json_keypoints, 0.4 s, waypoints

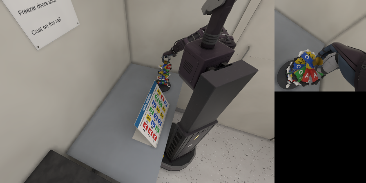R 425 -45 1066, 0 0 -100, 85 52 0, 19, tips 11 23 104, 20 55 106, 5 54 105, -8 34 49, -18 33 44. Base. Camera -348 507 1752, 62 -22 -76, -38 -92 -5
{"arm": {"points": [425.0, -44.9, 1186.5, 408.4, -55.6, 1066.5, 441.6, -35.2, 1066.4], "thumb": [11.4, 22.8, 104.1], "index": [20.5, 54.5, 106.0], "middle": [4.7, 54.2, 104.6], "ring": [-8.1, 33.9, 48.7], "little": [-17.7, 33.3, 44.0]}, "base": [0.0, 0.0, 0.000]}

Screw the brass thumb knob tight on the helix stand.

{"arm": {"points": [424.7, -44.4, 1185.0, 412.0, -44.2, 1065.1, 436.1, -45.5, 1064.9], "thumb": [15.1, 40.3, 99.0], "index": [18.2, 42.1, 102.0], "middle": [4.6, 47.4, 101.7], "ring": [-8.1, 34.3, 48.4], "little": [-17.9, 34.9, 42.8]}}
